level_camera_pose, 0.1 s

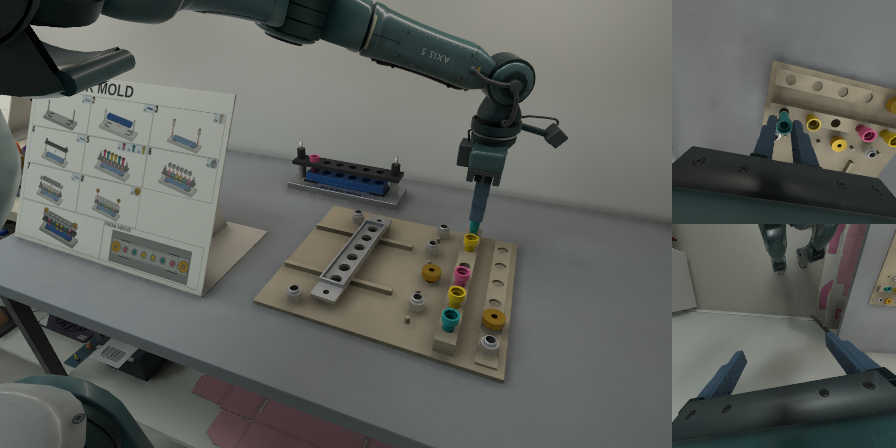R 61 -67 -117, 0 100 0, 8 0 100, 110. L 232 345 580, 0 100 0, -40 0 -91, 21. Base. Camera 425, 0 54 84, 100 0 0
R515483221500600500508500600110 L558586395500600500460500409021 B500500500

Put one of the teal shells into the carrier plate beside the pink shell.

L551582400500600500460500408015
